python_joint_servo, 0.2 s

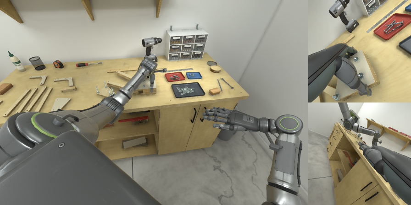R joints 38 1 81 66 -97 -64, 628 9 971, -4 41 -91, -9 91 41, 26, tips 66 123 89, 30 164 123, 5 170 132, -20 166 123, -47 145 104. L joints 35 34 76 7 -85 42, 758 547 945, 0 0 -100, -73 -69 0, 114, tips 18 16 145, 25 -130 145, 6 -125 149, -14 -126 144, -33 -123 122. Torso joints 812. Camera 123 50 1545, 58 42 -70, 59 -81 0
right.servo_j([0.657, 0.020, 1.411, 1.158, -1.698, -1.115])
right.gripper.move(0.026)
right.move_thumb(0.066, 0.123, 0.089)
right.move_index(0.030, 0.164, 0.123)
right.move_middle(0.005, 0.170, 0.132)
right.move_ring(-0.020, 0.166, 0.123)
right.move_little(-0.047, 0.145, 0.104)
left.servo_j([0.615, 0.592, 1.323, 0.126, -1.477, 0.733])
left.gripper.move(0.114)
left.move_thumb(0.018, 0.016, 0.145)
left.move_index(0.025, -0.130, 0.145)
left.move_middle(0.006, -0.125, 0.149)
left.move_ring(-0.014, -0.126, 0.144)
left.move_little(-0.033, -0.123, 0.122)
torso.move(0.812)

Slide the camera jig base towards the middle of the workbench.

right.move_index(0.030, 0.165, 0.122)
right.move_middle(0.006, 0.170, 0.132)
right.move_ring(-0.019, 0.166, 0.123)
left.servo_j([0.614, 0.594, 1.319, 0.128, -1.472, 0.734])
left.move_thumb(0.017, 0.015, 0.146)
left.move_index(0.025, -0.129, 0.146)
